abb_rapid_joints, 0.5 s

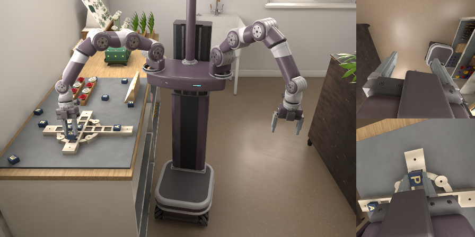R joints 42 58 9 72 33 37 -77, 502 -492 88, 32 14 -93, 18 -98 -9, 35. L joints 43 42 9 87 0 43 -43, 398 503 160, 0 0 -100, 0 -100 0, 94. Torso joints 821. Base. Camera 1552 224 932, -82 -15 -55, -18 98 0
T_ROB_R: MoveAbsJ [42.4,57.7,9.4,71.9,32.9,36.8,-77.5], vmax, fine, tool0;
T_ROB_R: g_MoveTo 34.7;
T_ROB_L: MoveAbsJ [43.1,41.7,8.5,86.6,0.0,43.2,-43.1], vmax, fine, tool0;
T_ROB_L: g_MoveTo 94.0;
Set_torso [821.4];
Set_base [0.0,0.0,0.0];

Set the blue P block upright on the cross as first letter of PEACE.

T_ROB_R: MoveAbsJ [42.6,59.7,10.6,70.7,34.8,34.6,-80.3], vmax, fine, tool0;
T_ROB_R: g_MoveTo 24.8;
